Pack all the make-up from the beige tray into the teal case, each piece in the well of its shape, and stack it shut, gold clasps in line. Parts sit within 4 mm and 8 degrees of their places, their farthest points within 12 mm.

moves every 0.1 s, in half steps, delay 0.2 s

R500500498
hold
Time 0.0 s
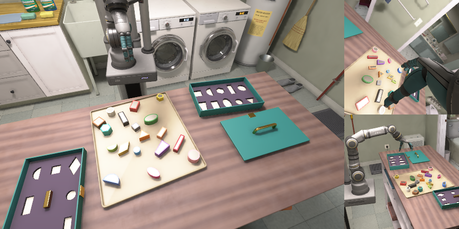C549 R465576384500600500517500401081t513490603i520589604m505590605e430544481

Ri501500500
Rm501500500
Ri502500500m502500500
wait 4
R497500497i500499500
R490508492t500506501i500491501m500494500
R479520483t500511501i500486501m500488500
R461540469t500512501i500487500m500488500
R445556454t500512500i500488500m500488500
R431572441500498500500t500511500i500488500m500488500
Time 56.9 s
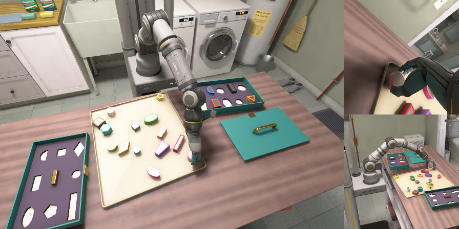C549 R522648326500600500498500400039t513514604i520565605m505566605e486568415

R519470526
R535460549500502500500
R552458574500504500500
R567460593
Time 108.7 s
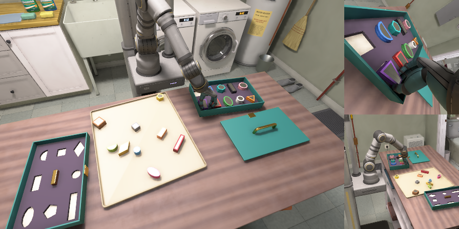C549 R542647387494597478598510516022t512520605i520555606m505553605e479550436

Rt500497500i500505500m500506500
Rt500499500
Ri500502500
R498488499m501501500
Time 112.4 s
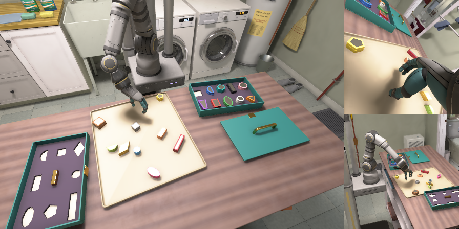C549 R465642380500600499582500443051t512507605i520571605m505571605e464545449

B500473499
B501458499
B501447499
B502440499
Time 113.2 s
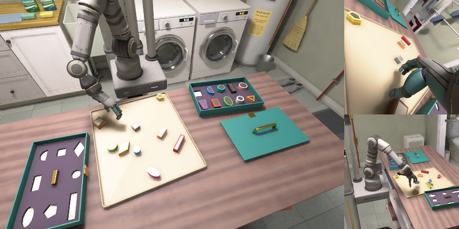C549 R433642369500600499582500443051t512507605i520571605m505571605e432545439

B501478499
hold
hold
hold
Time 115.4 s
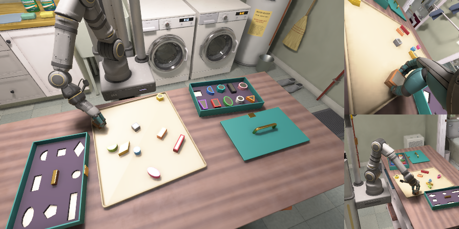C549 R422649366500600500581500442035t513516604i520564605m505564605e420547430

R514468497
R537462493500504500500
R571462488500508500500
R601466483500514500500
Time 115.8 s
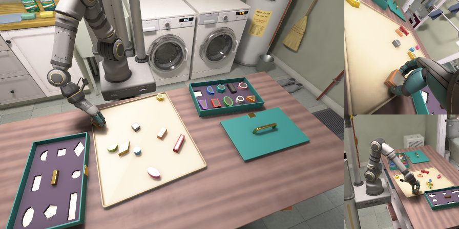C549 R423645366500600500581500442035t513515605i520563605m506563606e421546433

R623470481500518500500
R633474481500522500500
R639478486500522498500
R642480489500524498500
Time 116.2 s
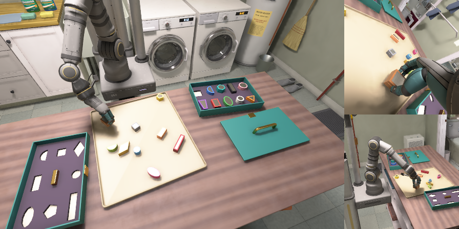C549 R439640363500600500576501435035t513515605i520563605m506563606e426545439

R642482497500524498500
R641484504500524500500
R635486511500522500500
R627486520500520498500
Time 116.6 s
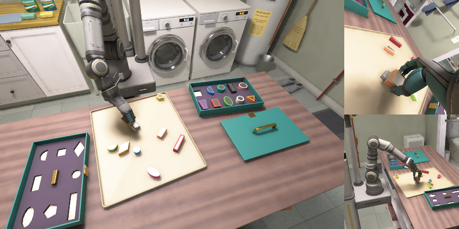C549 R462637361500600501567501426035t513515605i520563605m506563606e429544441

R620488525499520496500
R614490535499520496500
R610490542500520498500
R608492553500522498500
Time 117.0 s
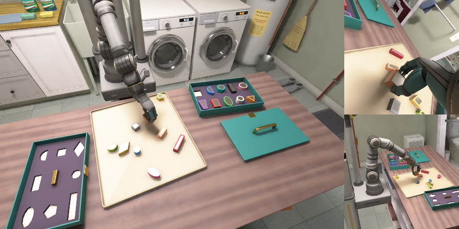C549 R483635365499600501558501419035t513515605i520563605m506563606e432545440

R609492565500524498500
R608492578500524498500
R607494589500524498500
R601494596500524498500
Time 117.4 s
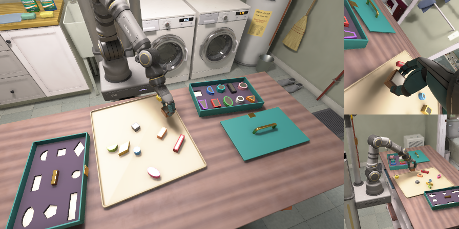C549 R504634376500600501547501412035t513515605i520563605m506563606e437545439

R594498604500524498500
R589500607500524500500
R584502613500524500500
R579504610500524500500
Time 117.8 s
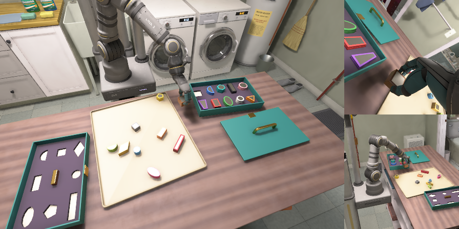C549 R518633390500600500536500407035t513515605i520563605m506563606e444547438

R572506604500522498500
R557510587500518500500
R541512564500512500500
R524512539502508500500
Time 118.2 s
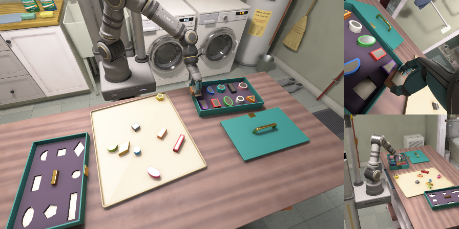C549 R532634408500600500523500403035t513515605i520563605m506563606e455551437

hold
hold
hold
hold
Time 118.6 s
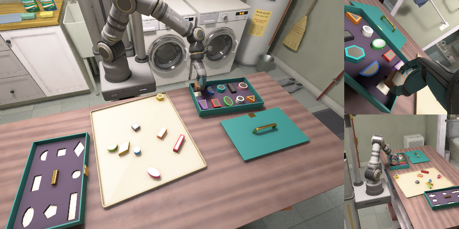C549 R536636415500600500519500402035t513515605i520563605m506563606e458553437

hold
hold
R495498497
hold
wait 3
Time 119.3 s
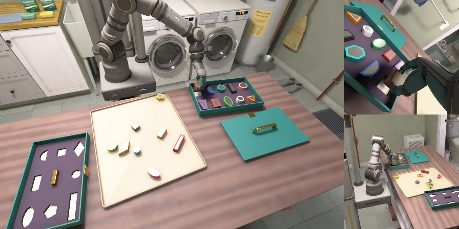C549 R536636415500600501519501402035t513515605i520563605m506563606e458553437

R498500499499502502500
R498504499499504504500
R498514499499504504500
R498526499499504504500
R498538499
R500544498
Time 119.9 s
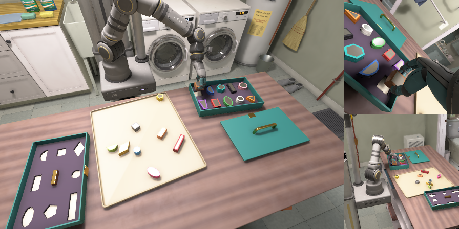C549 R536637415498600500517500401035t513515605i520563605m506563606e460554437

R500540498
R500532498
R498524499
R498520499
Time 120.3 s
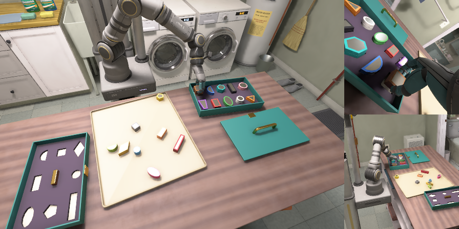C549 R536644415497600500516500401035t513515605i520563605m506563606e463556436

hold
hold
hold
hold
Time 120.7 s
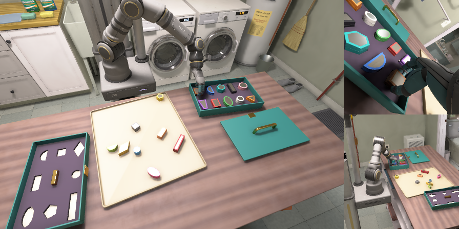C549 R536647415497600500516500401035t513515605i520563605m506563606e464557436

Rt500507499i500497499m500496499
R498498499t499500500i500499500m500499500
Rt500499500i500501500m500501500
Rt500499500i500502500m500502500
Rt500499500i500503500m500503500
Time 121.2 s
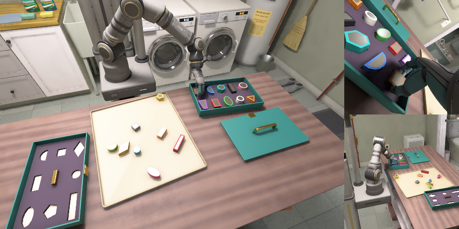C549 R536647415497600500516500401037t513513605i520563605m506563606e464557436

Rt500498500i500503500m500503500
Rt500497500i500503500m500504500
hold
R498492499t500499500
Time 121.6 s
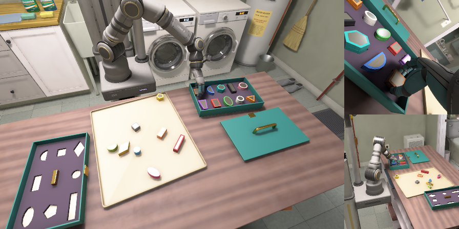C549 R535647415497600500516500401042t513512605i520566605m506567606e464557436

R498478499i500501500
R489458490500502500500t500505500i500495500m500494500
R474438478500508500500
R450428459500514500500t500505500i500495500m500494500
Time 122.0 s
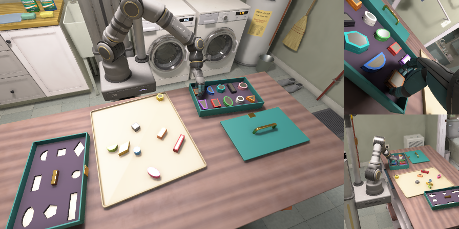C549 R535645415497600500516500401044t513511605i520567605m506568606e463556436

R430432441500524500500t500504500i500495500m500495500
R412442427500530500500t500505500
R401456418500532500500t500502499i500499500m500498499
R396466413500534500500t500507499i500496500m500496499
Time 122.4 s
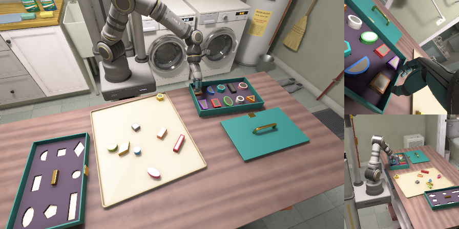C549 R528635408498600500508500400032t513516605i520561605m506561606e453550438

R393474411500534500500t500502500i500499500m500499500
R393478411500534500500
R393484411500534500500
R393488411500534500500t500499500
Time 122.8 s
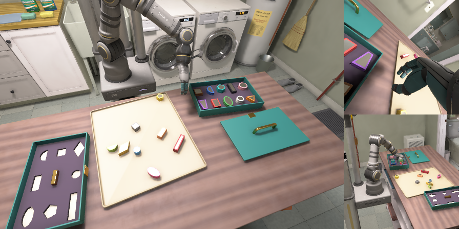C549 R511629394498600500488500401025t513521604i520558605m506558605e443546440

R393492411500534500500
R393492411500534500500
R391494412500534500500
R391498412500534500500
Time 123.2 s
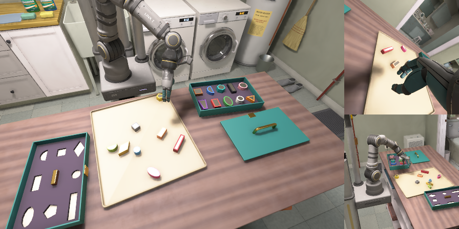C549 R493627380499600501470500405026t513520605i520559605m506559605e438545441

R391500412498534500500
R393502410498534500500
R393502410498532500500
R393504410500532500500
